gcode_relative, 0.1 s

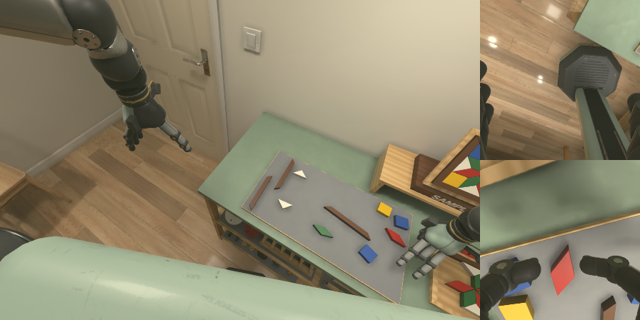R 362 -527 58, 0 1 -100, -82 57 1, 33, tips 0 -26 129, 23 103 129, 0 25 131, -23 102 129. L 427 287 322, 0 0 -100, 0 -100 0, 126, tips 0 76 145, 23 -74 147, 0 -74 147, -23 -74 147. Base. Camera 125 11 732, 57 10 -82, 17 -99 0

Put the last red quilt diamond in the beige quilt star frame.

T1 G91 G1 X6.1 Y8.9 Z-0.3 A0.0 B0.1 C2.0 S32.7
